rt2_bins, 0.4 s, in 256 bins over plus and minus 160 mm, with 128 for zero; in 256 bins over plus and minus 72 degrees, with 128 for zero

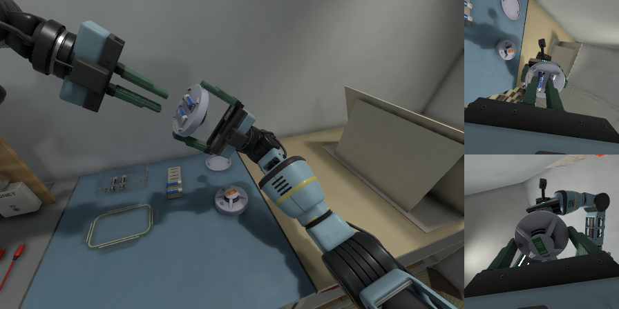R 542 76 318, -32 73 61, -26 55 -79, 99. L 539 136 345, 30 -74 -60, 21 -56 80, 18. Base. Camera 212 1 471, 79 0 -61, 0 -100 0

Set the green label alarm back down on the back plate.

0 128 128 128 128 128 128 49 129 129 129 128 128 128 214 128 128 128
